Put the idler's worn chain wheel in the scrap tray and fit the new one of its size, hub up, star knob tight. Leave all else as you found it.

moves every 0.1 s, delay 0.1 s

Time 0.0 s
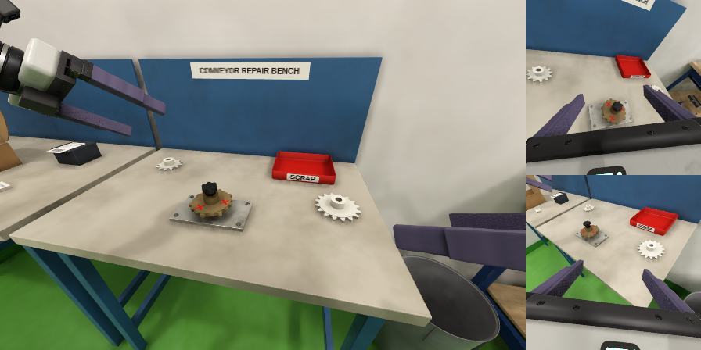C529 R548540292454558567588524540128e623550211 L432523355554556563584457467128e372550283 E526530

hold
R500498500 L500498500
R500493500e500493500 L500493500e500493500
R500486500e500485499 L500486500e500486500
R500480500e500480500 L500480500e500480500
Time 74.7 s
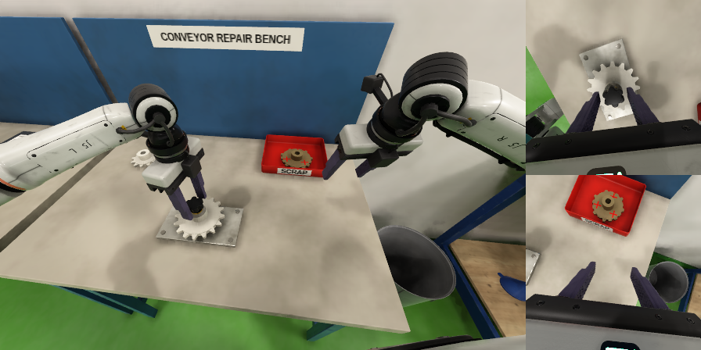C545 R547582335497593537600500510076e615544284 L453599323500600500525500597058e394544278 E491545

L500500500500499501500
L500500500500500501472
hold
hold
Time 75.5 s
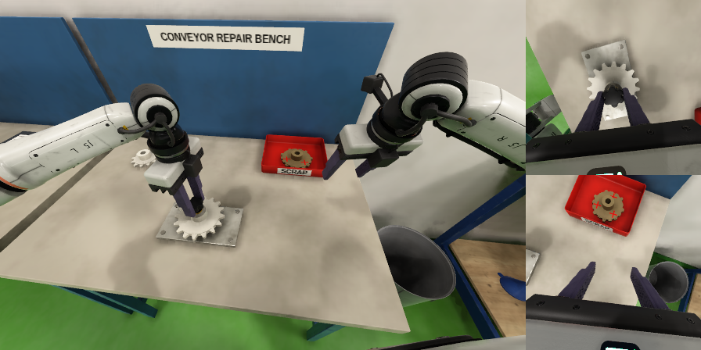C545 R547582335497593537600500510076e615544284 L453599323499600500522501598041e394544279 E491545

L500500500500519500500
L500500500500541500500
L500500500500552500500
L500500500499554500500
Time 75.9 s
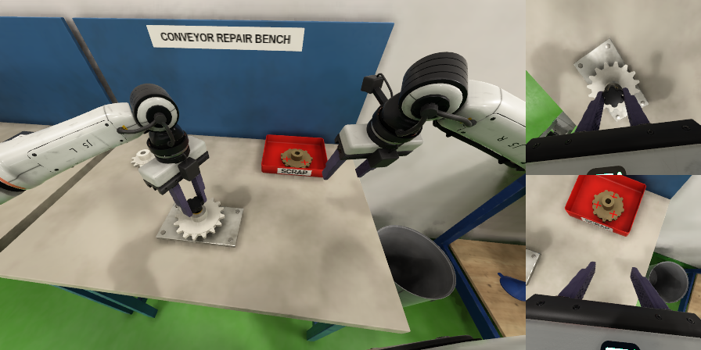C545 R547582335497593537600500510076e615544284 L453599323500600500559500580040e394544278 E491545

L500500500499554500500
L500500500499554500500
L500500499499555500500
L500500499499555500500
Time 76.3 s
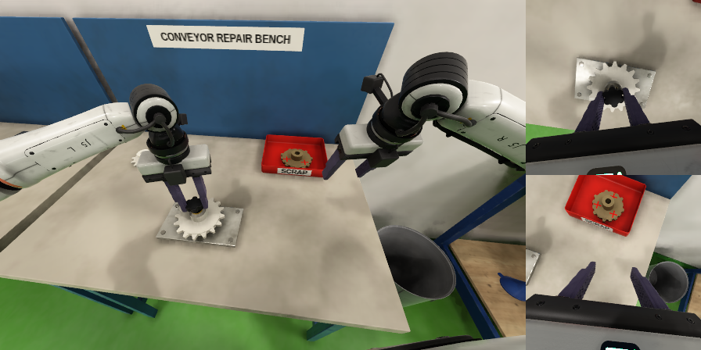C545 R547582336497593537600500510076e615544284 L453599323500600500599500510040e393542278 E491545

L500500500499554500500
L500500500499554500500
L500500500499555501500
L500500500499555501500
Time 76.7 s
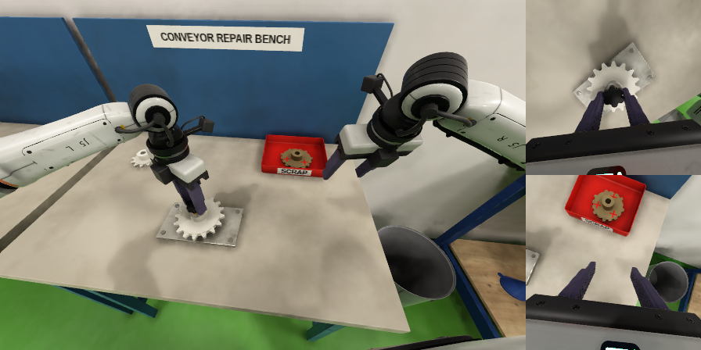C545 R547582336497593537600500510076e615544284 L453599323500600500574500433040e393541278 E491545

L500500500499555501500
L499500500500555501500
L499500500500554501500
L499500500500554501500
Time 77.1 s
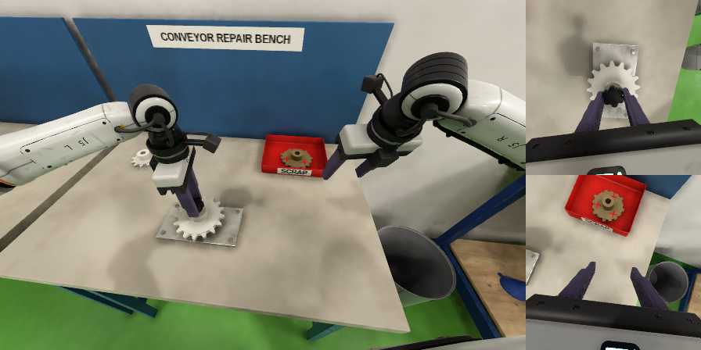C545 R547582335497593537600500510076e615544284 L453599323500600500499500400040e393540278 E491545

L500500500500555501500
L500500500500555501500
L500500500500555501500
L500500500500555501500
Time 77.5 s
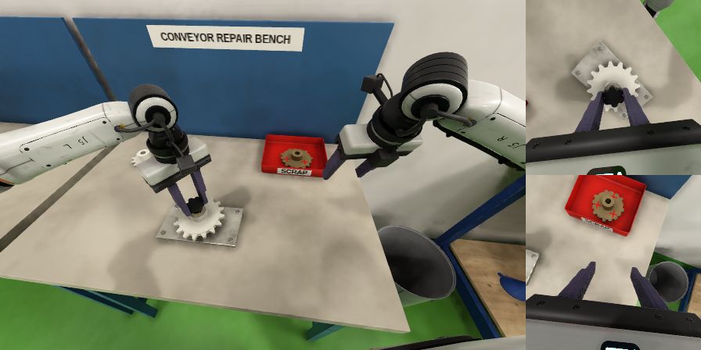C545 R547582335497593537600500510076e615544284 L453599323500600499425500433040e393540278 E491545

L499500500500554501500
L500500500500554501500
L500500500500555500500
L500500500500554500500
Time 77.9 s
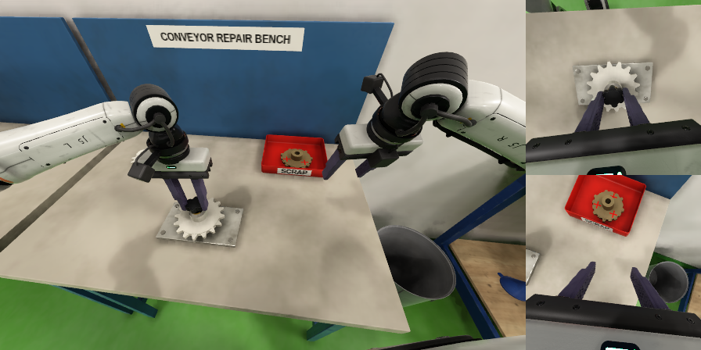C545 R547582335497593537600500510076e615544284 L453599323500600499401500511040e393539278 E491545

L500500500500545500500
L500500500500534500500
L500500500500520500500
hold
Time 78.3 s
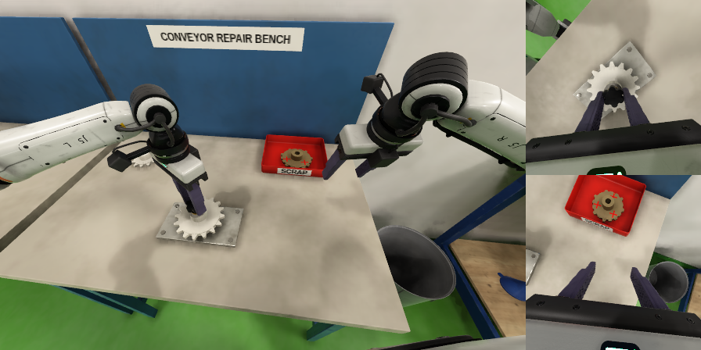C545 R547582335497593537600500510076e615544284 L453599323500600499425500566040e393538278 E491545

L500500500500501500500
hold
L500500500500500500518
hold
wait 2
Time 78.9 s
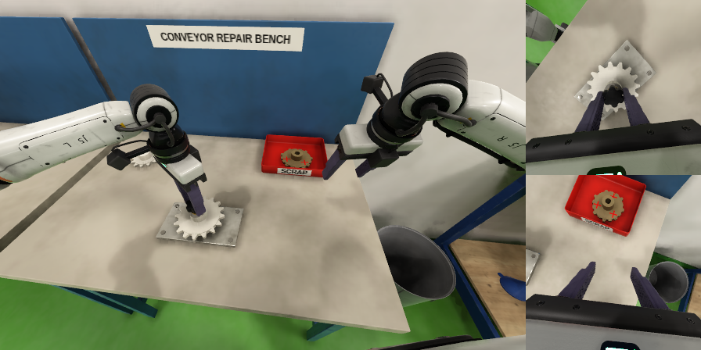C545 R547582335497593537600500510076e615544284 L453599323500600499427501568049e393538279 E491545

L500500500500499500500
L500500500500481500500
L500500500500459500500
L500500500500448500500e500499500
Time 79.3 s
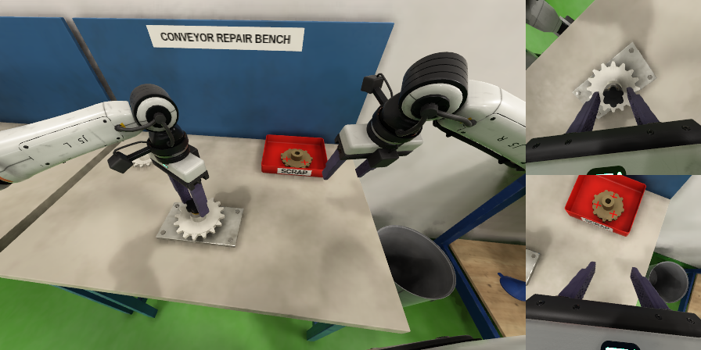C545 R547582335497593537600500510076e615544284 L453599323500600499414500551058e393538278 E491545

L500500500500446500500
L500500500500446500500
L500501499500446500500
L500500500500445500500
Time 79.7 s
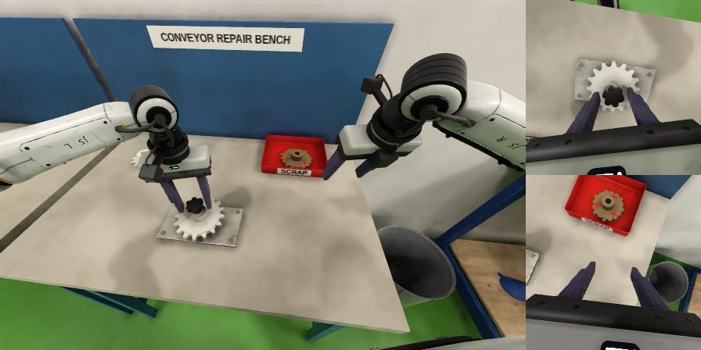C545 R547582335496593537600500510076e615544284 L453600323500600499404500472058e393539278 E491545

L500499500500445500500
L500500500500446500500
L500500500500446500500
L500500500500445500500
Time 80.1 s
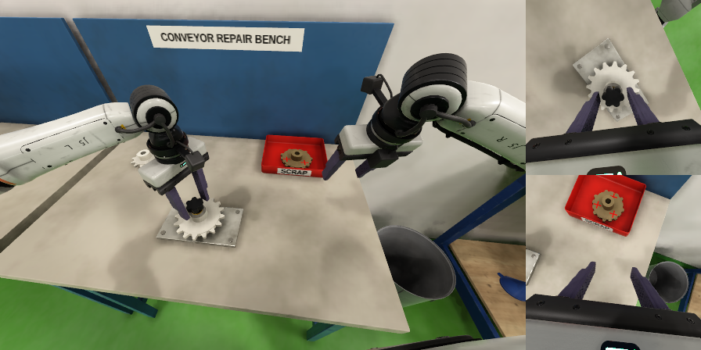C545 R547582335497593537600500510076e615544284 L453600323500600499457499410058e393540278 E491545

L500500500500445500500
L500500500500446501500e501499501
L500500500500446501500
L500500500501446500500
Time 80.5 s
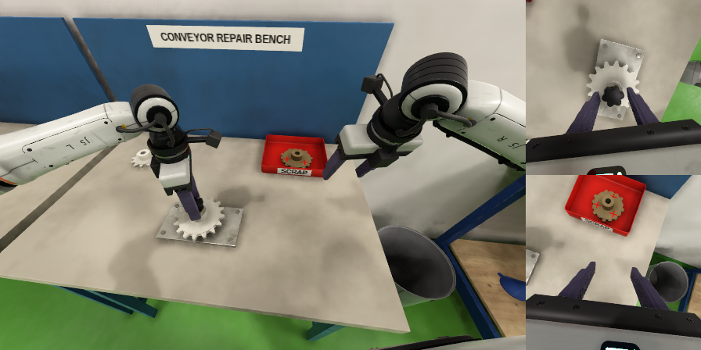C545 R547582335497593537600500510076e615544284 L453599323499600499538499408058e393540279 E491545

L500500500501446500500
L500500500500445500500
L500500500500445500500
L500500500500446500500
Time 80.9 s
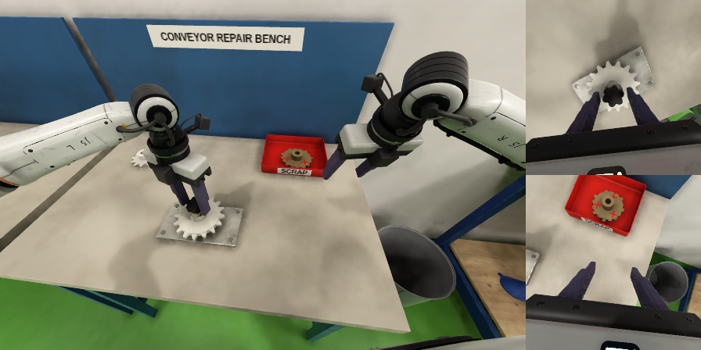C545 R547581336497593537600500510076e615544284 L453599323500600499594500467058e393541279 E491545

L500500500501446500500
L500500501501445500500
L500500500500445500500
L500500500500446500500
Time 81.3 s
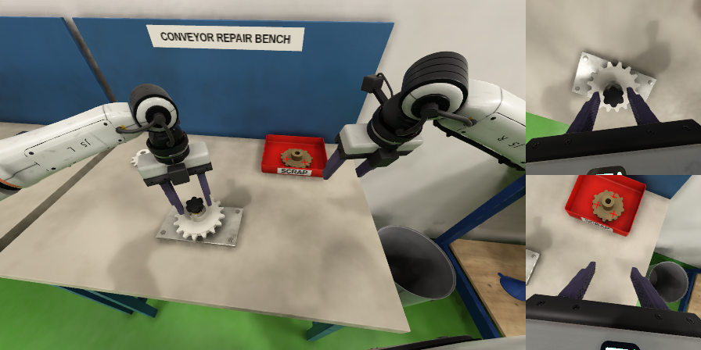C545 R547582336496593537600500510076e615544284 L453599323500600500588500548058e393542278 E491545

L500500500500447500500
L500500500500455500500
L500500500500466500500e501498501
L500500500500481500500
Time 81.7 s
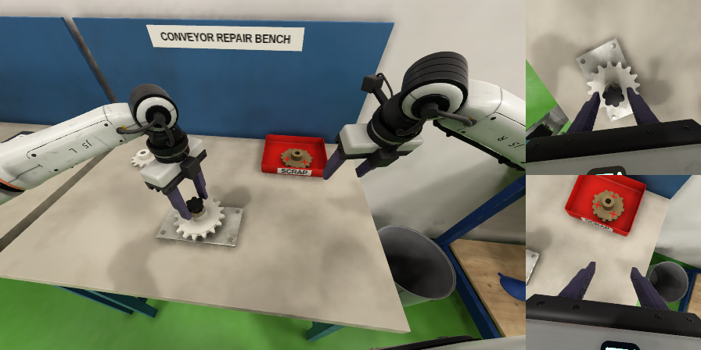C545 R547582335497593537600500510076e615544284 L453599323500600500533500594058e394544278 E491545

hold
L500500500500499500500
L500500500500500500472
hold
hold
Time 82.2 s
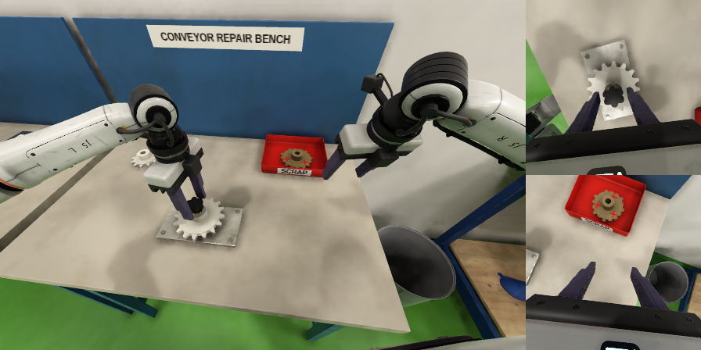C545 R547582335497593537600500510076e615544284 L453599323500600500522500597058e394543278 E491545

hold
hold
hold
L500500500500501500500
L500500500500519500500
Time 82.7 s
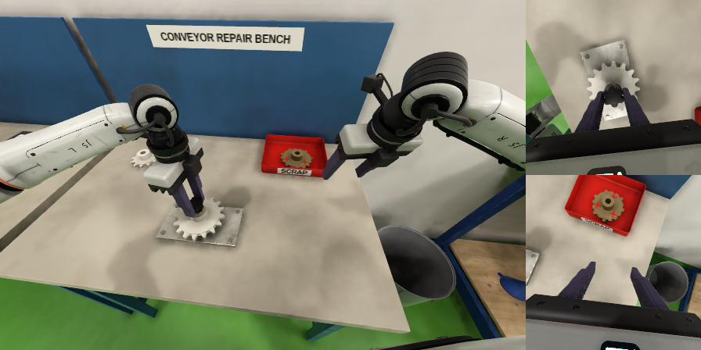C545 R547582335497593537600500510076e615544284 L453599323500600500523500597040e394543278 E491545

L500500500500541500500
L500500500500552500500
L500500500500554500500
L500500500500554500500
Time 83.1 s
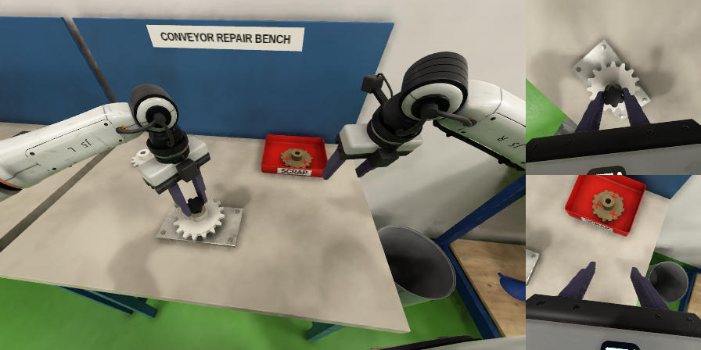C545 R547582335497593537600500510076e615544284 L453599323500600500568500573040e393542278 E491545

L500500500500555500500
L500500500500555500500
L500500500500554500500
L500500500500554501500
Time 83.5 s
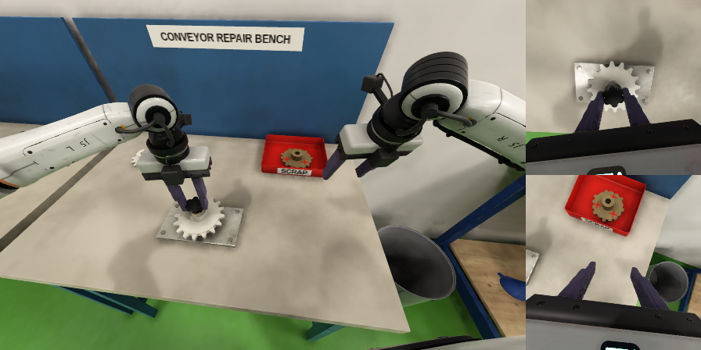C545 R547582335497593537600500510076e615544284 L453599323500600500600500499040e393541278 E491545

L500500500500555501500
L500500500500555501500
L500500500500555501500
L500500500500555501500
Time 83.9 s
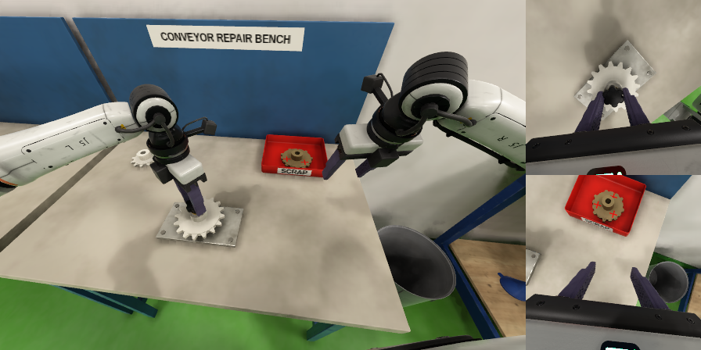C545 R547582335497593537600500510076e615544284 L453599323500600500566500425040e393540278 E491545

L500500500500554500500
L500500500500554500500
L500501500500555501500
L500501500500555500500
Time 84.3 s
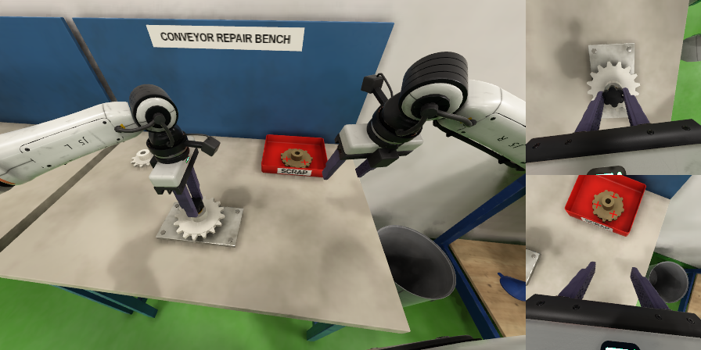C545 R547582335497593537600500510076e615544284 L453599323500600500489500401040e393540278 E491545

L500501500500554500500
L500501500500554501500
L500501500500555500500
L500501500500555500500
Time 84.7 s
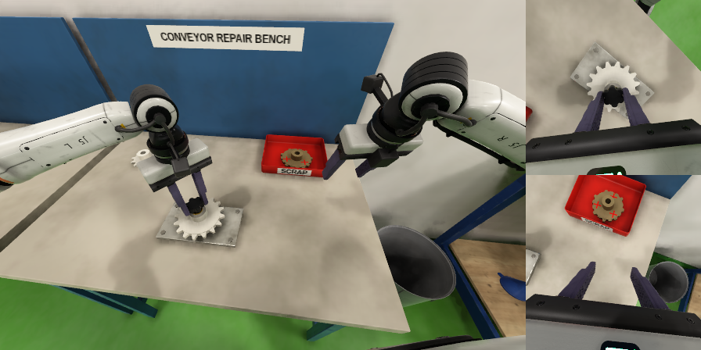C545 R547582336497593537600500510076e615544284 L453600323500600499419500442040e393539278 E491545

L500501500500555500500
L500501500500555500500
L500501500500554500500
L500501500500545500500
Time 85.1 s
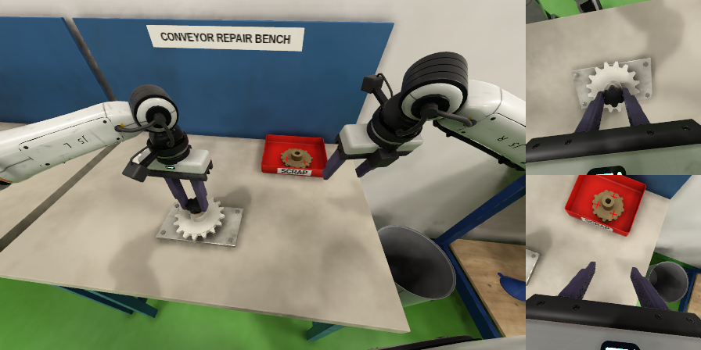C545 R547582336497593537600500510076e615544284 L453600323500600499402500522040e393538278 E491545

L500501500500533500500
L500500500500519500500
hold
L500500500500501500500
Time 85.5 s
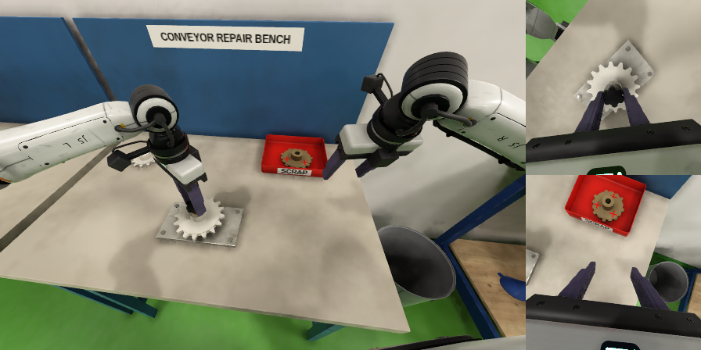C545 R547582335497593537600500510076e615544284 L453600323500600499426500568040e393538278 E491545

hold
L500500500500500500518
hold
hold
hold
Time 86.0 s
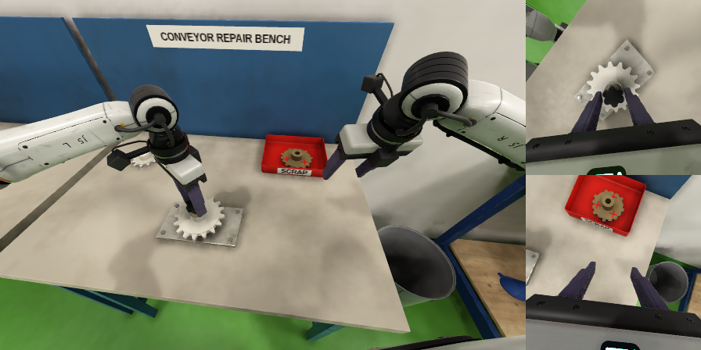C545 R547582335497593537600500510076e615544284 L453600323500600500427500568058e393538278 E491545

L500500500500498500500
L500500500500481500500
L500500500500460500500
L500500500500449500500
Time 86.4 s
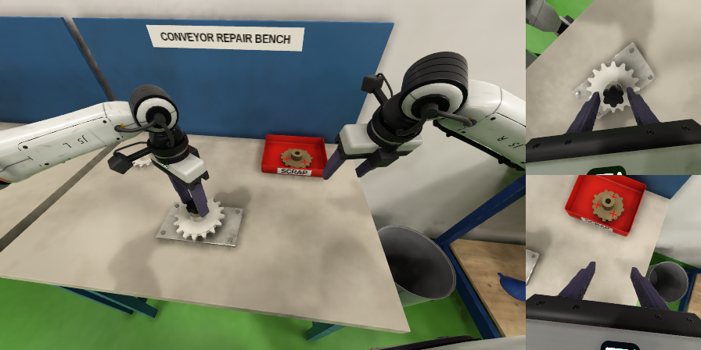C545 R547582336497593537600500510076e615544284 L453600323500600500414500551058e393538278 E491545

L500501500500446500500
L500500500500445500500
L500500500500445500500e500499500
L500500500500445500500
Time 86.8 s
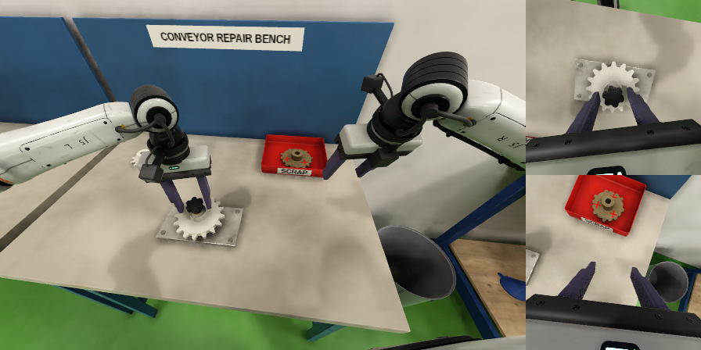C545 R547582335497593537600500510076e615544284 L453600323500600499404500472058e393539278 E491545

L500500500500446500500
L500500500500446500500
L500500500501445500500
L500500500500445500500
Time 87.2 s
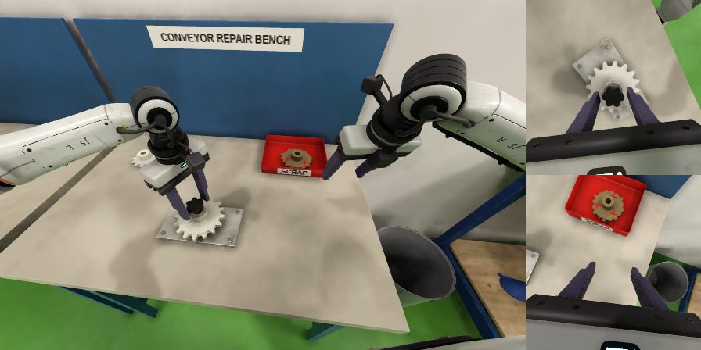C545 R547582335496593537600500510076e615544284 L453600323500600499457499410058e393540278 E491545

L500500500500446500500
L500500500500446500500
L500500500500446500500
L500500500500445500500
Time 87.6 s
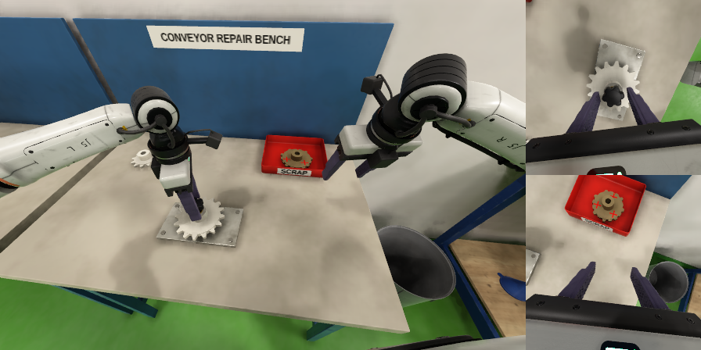C545 R547582335497593537600500510076e615544284 L453600323500600499538499408058e393541278 E491545

L500500500500445500500e501499501
L500500500501446500500
L499500500501446500500
L500500500500446500500
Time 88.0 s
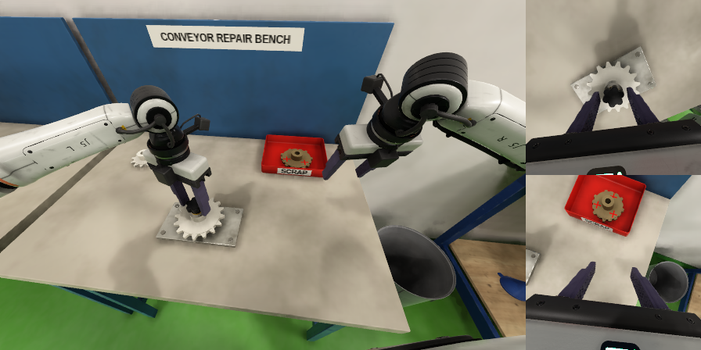C545 R547582335497593537600500510076e615544284 L453600323500600500594500467058e393541278 E491545

L500500500500445500500
L500500500500445500500
L500500500500446500500
L500500500500446500500
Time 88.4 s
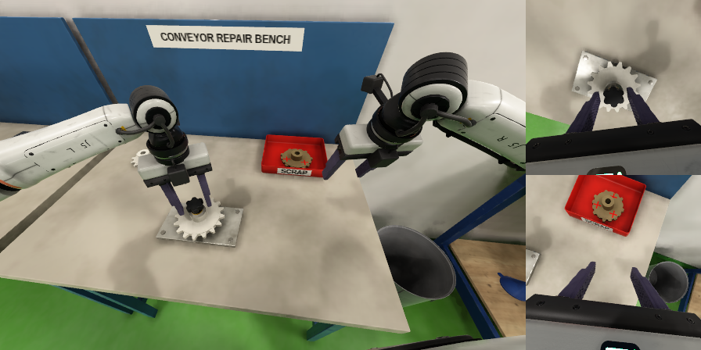C545 R547582336497593537600500510076e615544284 L452600323500600500588500548058e393542278 E491545

L500500500500446500500
L500500500500455500500
L500500500500467500500
L500500500500481500500
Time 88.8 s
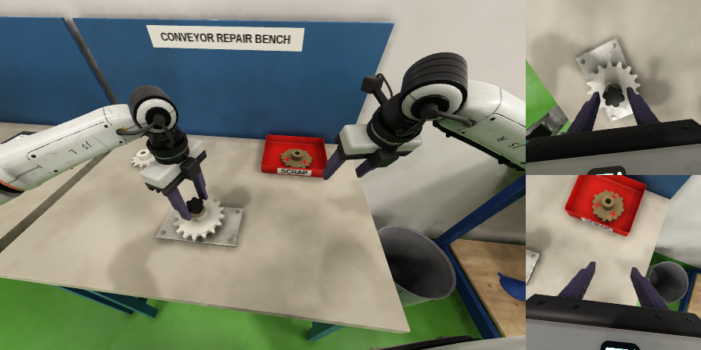C545 R547582335497593537600500510076e615544284 L453600323500600500533500594058e393544278 E491545

hold
hold
L500500500500500500472
hold
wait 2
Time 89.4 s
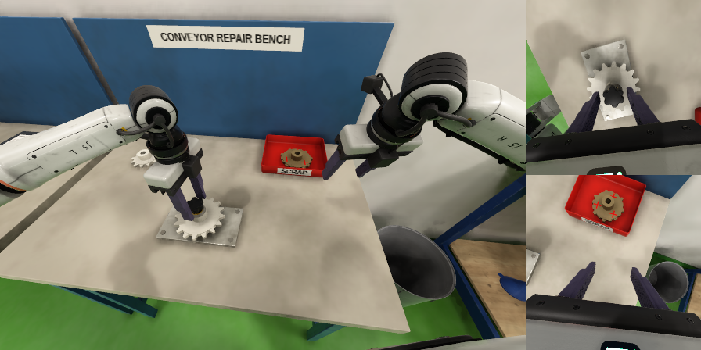C545 R547582335497593537600500510076e615544284 L453600323500600500522500597058e394544278 E491545

hold
hold
L500500500500502501500
L500500500500519501500
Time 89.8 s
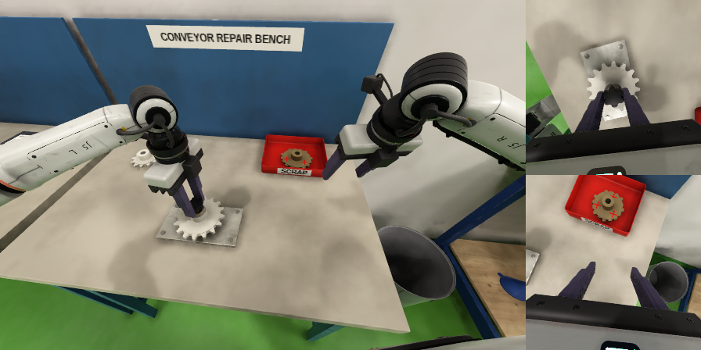C545 R547582335497593537600500510076e615544284 L453600323500600500522500597040e394544278 E491545

L500500500500541500500
L500500500499552500500
L500500499500554500500
L500500499500554500500
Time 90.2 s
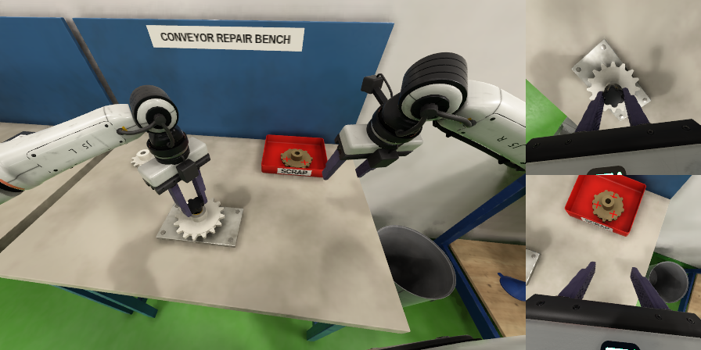C545 R547582336497593537600500510076e615544284 L453600323500600500568500573040e394543278 E491545

L500500499499554501500
L500500499500555500500
L500500499500555500500
L500501499500555501500
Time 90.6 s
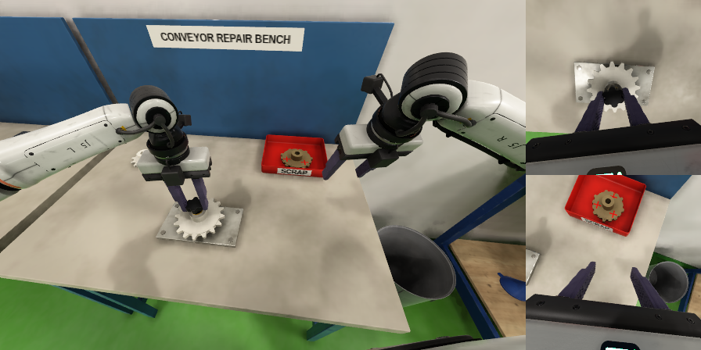C545 R547582335497593537600500510076e615544284 L453600323500600500600500499040e393542278 E491545

L500501499500555501500
L499501499500554501500
L499501499500554501500
L499501499500555501500
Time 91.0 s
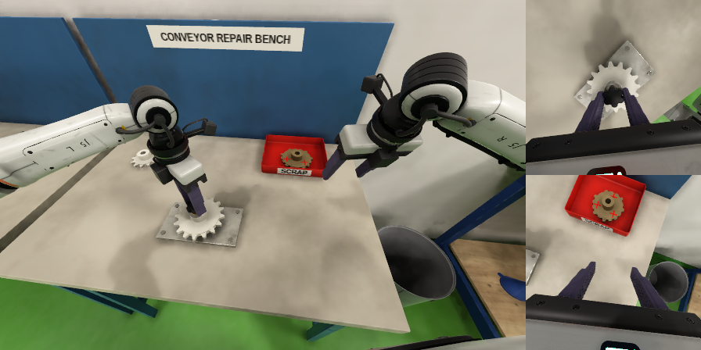C545 R547582335497593537600500510076e615544284 L453600323500600500566499425040e393541278 E491545

L499501500500555501500
L499501500500555501500
L499501500500554501500
L499501500500554500500
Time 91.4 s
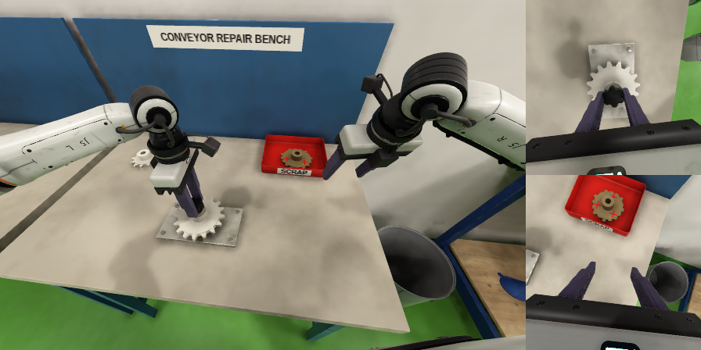C545 R547582336496593537600500510076e615544284 L453600323500600499488499401040e393540278 E491545

L499501500500555500500
L499501500500555501500
L499501500500554500500
L499501500500554500500
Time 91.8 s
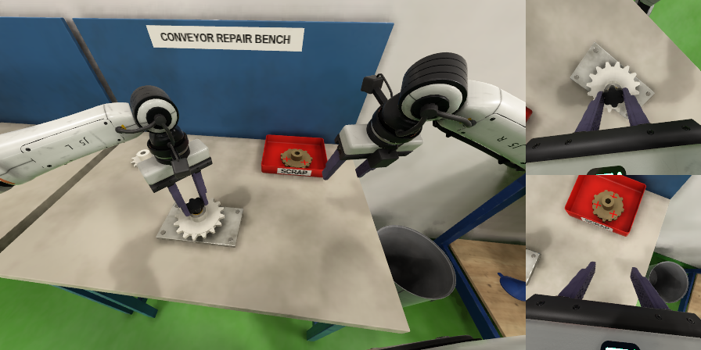C545 R547582336496593537600500510076e615544284 L453600323500600499418500442040e393539278 E491545

L499501500500555500500
L500501500500555500500
L500501500500554500500
L500501500500545500500
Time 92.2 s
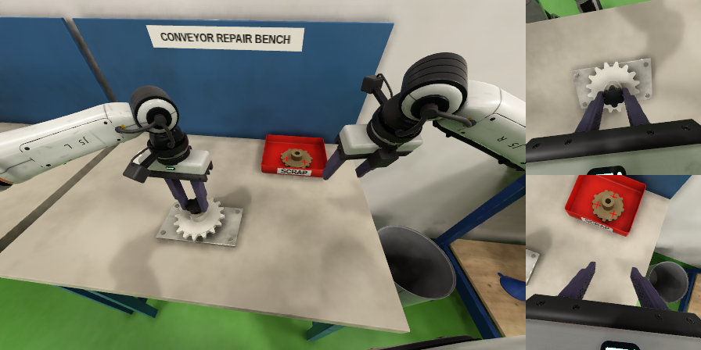C545 R547582336496593537600500510076e615544284 L453600323500600499402500522040e393539278 E491545

L500501500500534500500
L500501500500520500500
hold
hold
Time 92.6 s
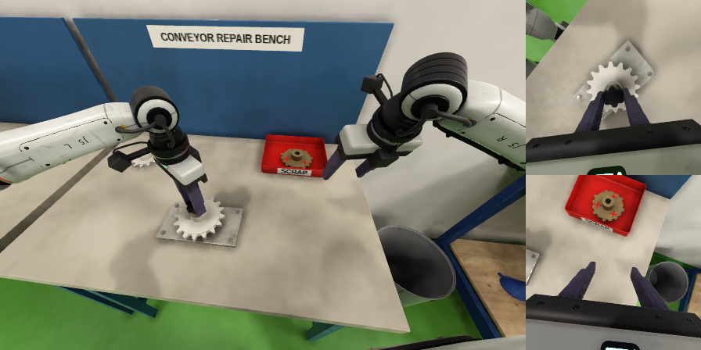C545 R547582336497593537600500510076e615544284 L453600323500600500427500568040e393538278 E491545

L500501500500500500518
hold
hold
hold
L500500500500498500500
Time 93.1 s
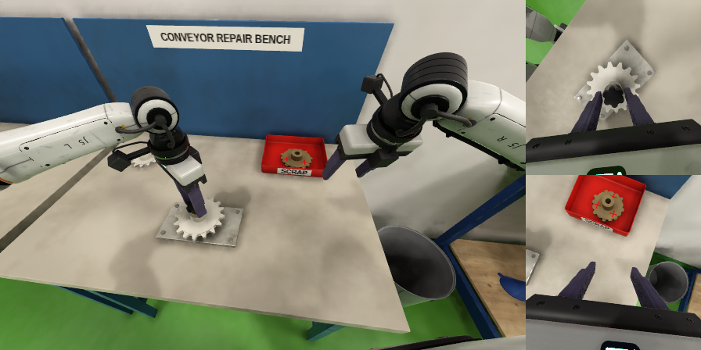C545 R547582335497593537600500510076e615544284 L453600323500600499428500569058e393538278 E491545

L500499500500481500500
L500499500500459500500
L500500500500448500500
L500500500500445500500e501498501
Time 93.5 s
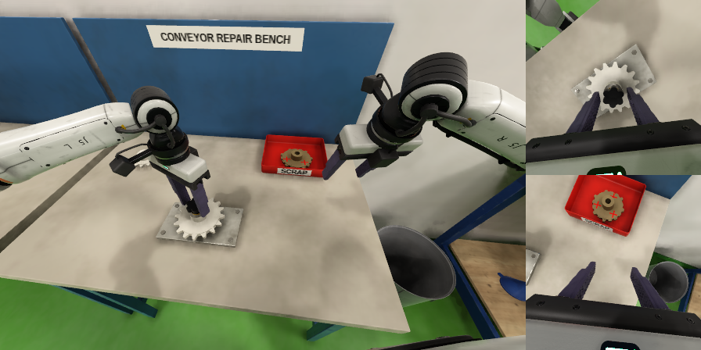C545 R547582335497593537600500510076e615544284 L453600323500600499410500543058e393539278 E491545

L500500500500445500500
L500500500500446500500
L500500500500446500500
L500500500501445500500
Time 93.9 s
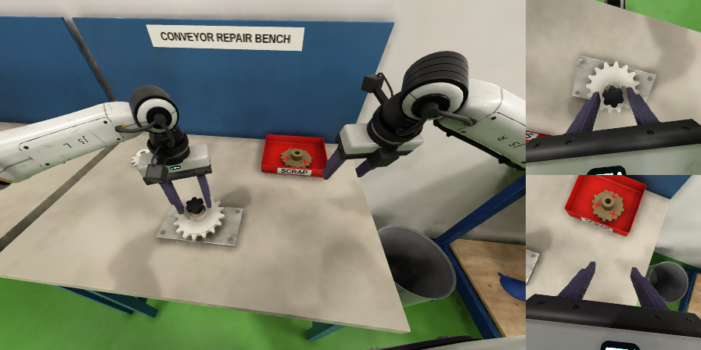C545 R547581335497593537600500510076e615544284 L452600323500600499408499462058e393538278 E491545

L500500500501445500500
L500500500500446500500
L500500500500446500500
L501500501500445500500
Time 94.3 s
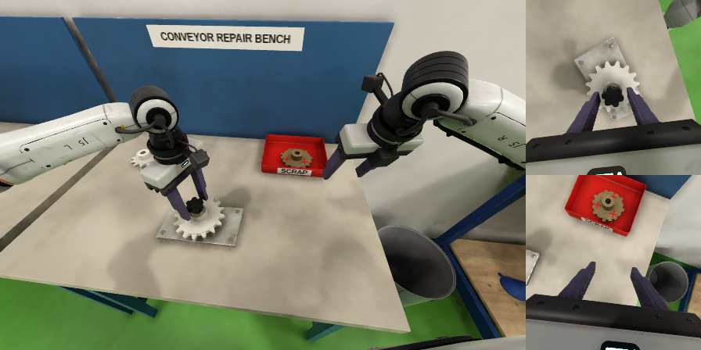C545 R547581336497593537600500510076e615544284 L452600323500600499466499406058e393539278 E491545

L500500500500445500500
L500500500500446500500
L500500500501446500500
L500500500501446500500
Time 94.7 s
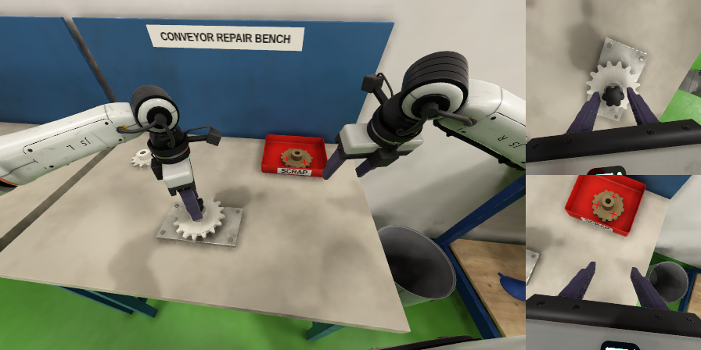C545 R547581335497593537600500510076e615544284 L453600323500600499548499412058e393540279 E491545

L500500500500446500500
L500500500500445500500
L500500500500445500500
L500500500500447500500
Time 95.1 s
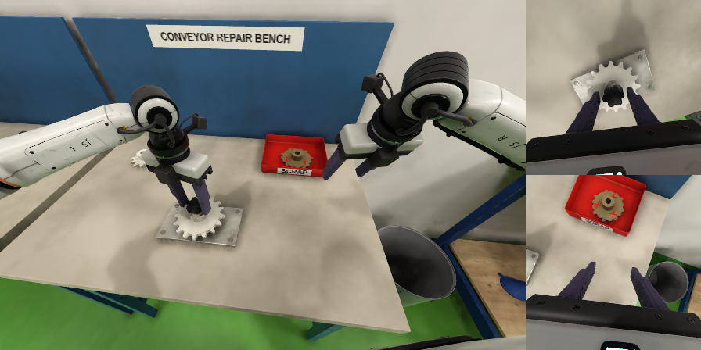C545 R547581335497593537600500510076e615544284 L453600323500600499597500477058e393542278 E491545

L500500500500464500500e500499500
hold
L500500500500498500500
L500500500500500500472
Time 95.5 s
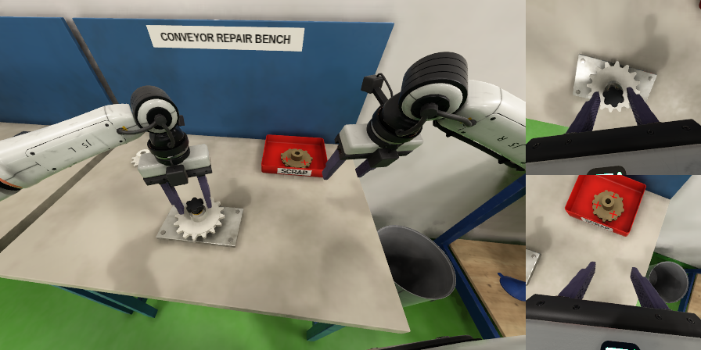C545 R547582336496593537600500510076e615544284 L453600323500600499596500529058e393542278 E491545

hold
hold
hold
hold
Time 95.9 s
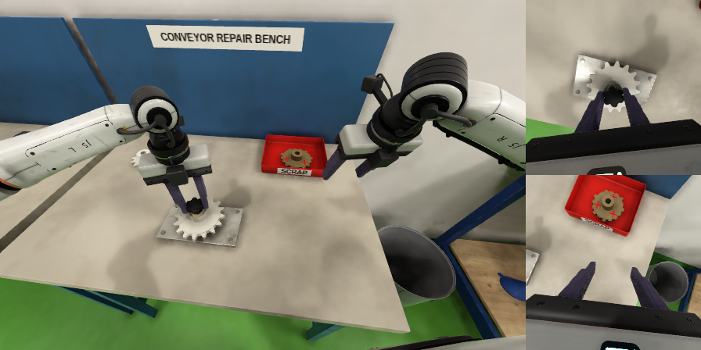C545 R547582335497593537600500510076e615544284 L453600323500600499596500529041e393542278 E491545

hold
L500500500500502500500
L500500500500519500500
L500500500500541500500
L500500500500552500500
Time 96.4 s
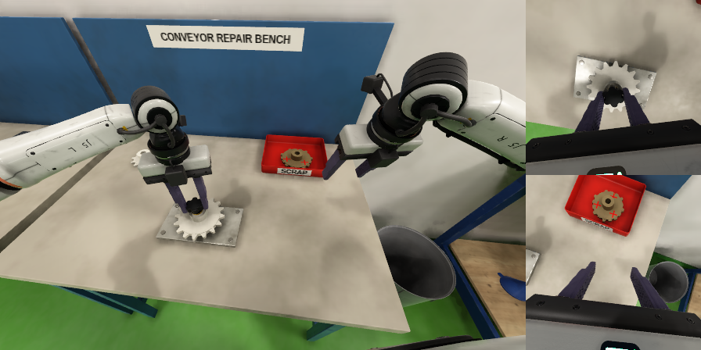C545 R547582335497593537600500510076e615544284 L453600323500600499599500517040e393542278 E491545

L500500500500554500500
L500500500500554500500
L500500500500554500500
L500500500500555500500
